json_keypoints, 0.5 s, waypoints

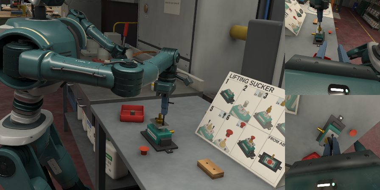R 481 6 140, -1 1 -100, -29 -96 -1, 4. L 308 244 200, 25 -90 -35, -96 -27 0, 36. Base. Camera 417 -1061 547, -2 95 -31, 100 4 5
{"right": {"points": [482.3, 3.9, 260.4, 484.9, 17.2, 140.5, 477.8, -6.1, 140.3]}, "left": {"points": [278.3, 352.1, 242.1, 281.4, 236.3, 200.2, 335.4, 251.2, 200.4]}, "base": [0.0, 0.0, 0.000]}

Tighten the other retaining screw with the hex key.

{"right": {"points": [480.7, 2.6, 258.3, 489.9, 5.4, 138.3, 470.0, 3.2, 138.3]}, "left": {"points": [279.1, 351.6, 242.0, 282.2, 235.9, 199.7, 336.1, 250.8, 200.0]}, "base": [-0.3, 0.2, 0.000]}
